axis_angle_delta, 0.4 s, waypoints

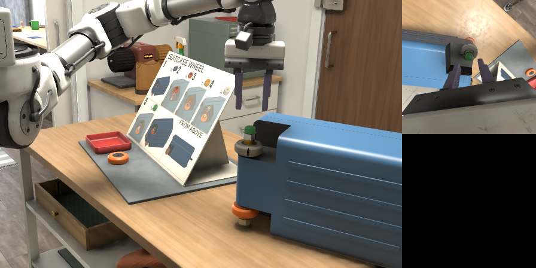R 675 -137 271, 0 -1 -100, -70 72 0, 40. Camera 17 -795 519, 59 74 -32, 78 -62 2

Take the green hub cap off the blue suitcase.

position: -0.2 -0.2 -4.5; rotation: 0.50 -0.70 -0.51 0.2
